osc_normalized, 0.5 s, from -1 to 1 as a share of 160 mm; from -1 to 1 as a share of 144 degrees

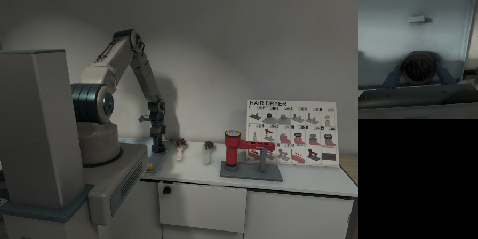R 588 -32 23, 0 1 -100, 100 2 0, 72. Base. Camera -568 -400 557, 93 20 -31, 21 -98 -2

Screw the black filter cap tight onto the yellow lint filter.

[-0.112, -0.272, 0.348, 0.000, 0.000, 0.000, -0.20, 0.000, 0.000, 0.000]
